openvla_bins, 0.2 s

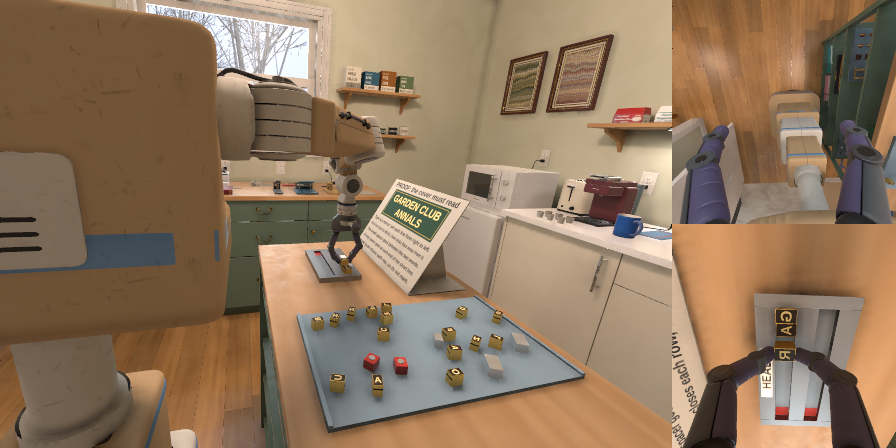R 25 109 976, -5 96 28, -96 3 -27, 18, tips 0 -17 145, 0 18 146. L -549 -96 713, -6 96 27, 96 -2 28, 126, tips 0 75 146, 0 -74 147. Base. Camera 416, 6 -96 -27

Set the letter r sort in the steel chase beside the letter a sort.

128 129 128 128 128 128 6 128 128 128 128 128 128 128 128 128 128 128 128 255 128 128 128 128 128 128 128 128 128
